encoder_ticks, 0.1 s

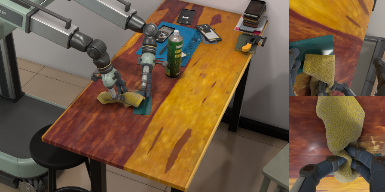R joints -1 78 151 6 -56 -101, 700 -135 31, 38 10 -92, -18 98 3, 0, tips 0 7 140, 12 19 146, -12 21 146. L joints -6 78 269 52 -63 97, 779 -84 73, 25 -73 -64, 20 -60 77, 126, tips 0 75 145, 12 -74 147, -12 -74 147. Torso joints 614. Camera 1396 -1474 1254, -32 71 -62, 90 43 3
2035,2936,151,2118,1413,896,0,0,7,140,12,19,146,-12,21,146,1975,2933,269,2636,1332,3147,126,0,75,145,12,-74,147,-12,-74,147,614

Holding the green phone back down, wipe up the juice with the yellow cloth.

2027,2941,174,2114,1409,907,0,0,23,129,12,0,138,-12,4,139,1976,2924,270,2652,1337,3133,126,0,75,145,12,-81,144,-12,-81,143,614
